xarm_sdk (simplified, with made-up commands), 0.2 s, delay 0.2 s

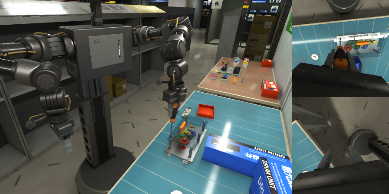R 391 -390 181, 0 0 -100, -100 0 0, 55. L 572 45 230, -1 0 -100, 6 100 0, 33. Base. Camera 977 -538 661, -63 63 -45, 70 71 2
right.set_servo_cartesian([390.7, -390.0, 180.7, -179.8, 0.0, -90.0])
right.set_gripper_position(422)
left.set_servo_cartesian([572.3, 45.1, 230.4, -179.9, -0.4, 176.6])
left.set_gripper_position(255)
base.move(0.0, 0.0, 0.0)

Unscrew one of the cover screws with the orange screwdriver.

right.set_servo_cartesian([391.0, -390.3, 180.6, -179.8, 0.0, -90.0])
left.set_servo_cartesian([571.8, 44.5, 228.3, -180.0, -0.2, 232.5])
left.set_gripper_position(10)
base.move(-0.1, 0.0, 0.0)
